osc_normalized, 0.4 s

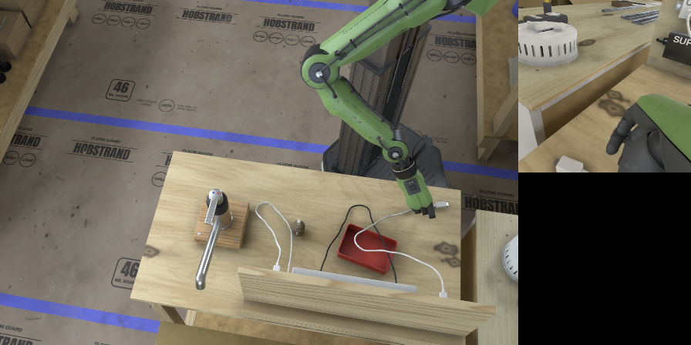R 289 -346 29, 24 38 -89, 80 -60 -4, 16, tips 17 25 106, 17 69 108, 7 43 74, -10 40 66. Base. Camera 440 -1098 1393, -36 32 -88, 72 70 -4

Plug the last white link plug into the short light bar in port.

[0.132, 0.144, -0.136, -0.014, -0.053, -0.050, 0.66, 0.000, 0.000, 0.000, 0.000, 0.000, 0.000, 0.000, 0.000, 0.000, 0.000, 0.000, 0.000, 0.000, 0.000, 0.000]
